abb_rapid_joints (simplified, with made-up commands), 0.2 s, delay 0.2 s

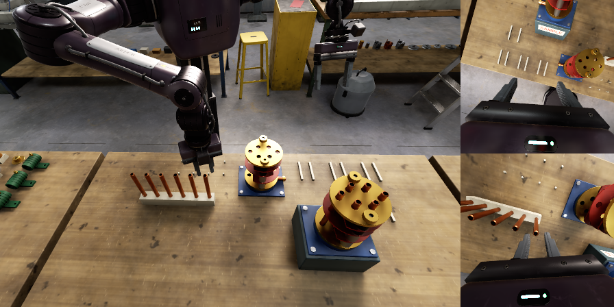R joints 98 39 -114 98 -70 3 158, 483 -188 199, 0 0 -100, 17 98 0, 30. L joints 123 73 -116 123 -70 -1 -60, 478 270 348, 37 -13 -92, -34 -94 0, 82. Torso joints 916. Base. Camera 898 -288 736, -61 28 -75, 46 89 -4
T_ROB_R: MoveAbsJ [97.6,39.5,-114.2,98.4,-69.8,2.9,158.1], v10, fine, tool0;
T_ROB_R: g_MoveTo 29.6;
T_ROB_L: MoveAbsJ [123.1,72.7,-115.7,123.2,-69.8,-0.6,-59.9], v10, fine, tool0;
T_ROB_L: g_MoveTo 82.4;
Set_torso [916.0];
Set_base [0.0,0.0,0.0];

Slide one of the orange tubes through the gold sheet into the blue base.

T_ROB_R: MoveAbsJ [95.5,39.2,-114.8,97.2,-68.2,1.5,157.3], v80, fine, tool0;
